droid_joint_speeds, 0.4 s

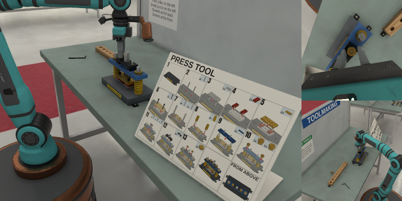R joints 52 -16 108 0 88 11, 322 -339 1027, 0 0 -100, 89 45 0, 35. Base. Camera -568 -1053 1418, 74 47 -48, 54 -84 3

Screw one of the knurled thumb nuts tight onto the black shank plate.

[0.01, 0.00, 0.00, 0.01, 0.01, -2.01, 0.68, 0.000, 0.000, 0.000]
